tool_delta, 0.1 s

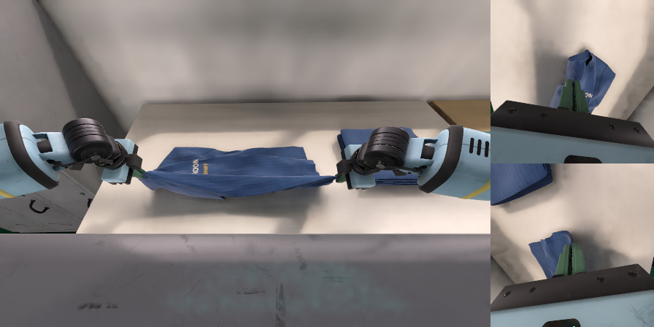R 297 496 330, 0 96 28, -1 28 -96, 4. L -325 481 336, 0 96 28, -1 -28 96, 4. Base. Head 0 52. Camera 1432, 0 79 62, 100 0 0

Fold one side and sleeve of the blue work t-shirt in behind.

R500529516502500500498 L500473513498500500496 B500500500
